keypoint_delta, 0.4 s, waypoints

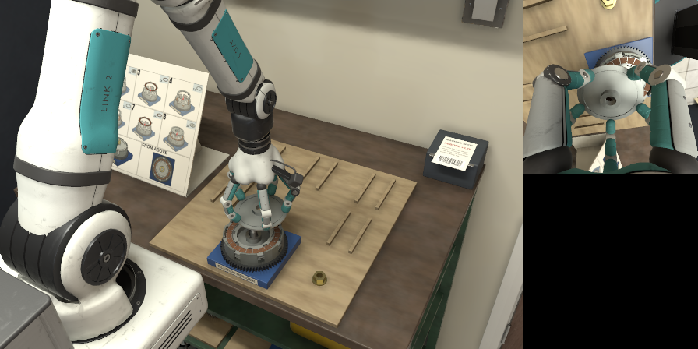R -43 717 793, 1 100 1, -99 0 13, 88, tips 0 -50 146, 49 -18 146, 31 42 147, -31 43 147, -51 -17 147. Base. Camera 845, -3 63 78, 100 5 0

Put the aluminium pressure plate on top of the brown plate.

R482506478486500502514500498t500514497i477509494m485480494r515480494l524508494 B500500500
